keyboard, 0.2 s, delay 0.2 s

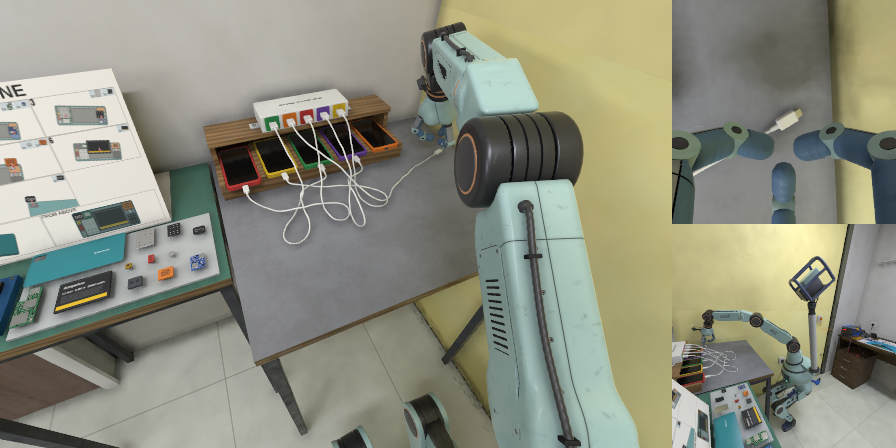R 268 415 696, 26 93 27, 95 -19 -25, 17, tips 0 -17 133, 14 8 132, -14 8 133. Base. Head -22 47. Camera 466, 0 73 68, 100 0 0

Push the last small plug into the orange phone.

> d3 f18 w2 e1
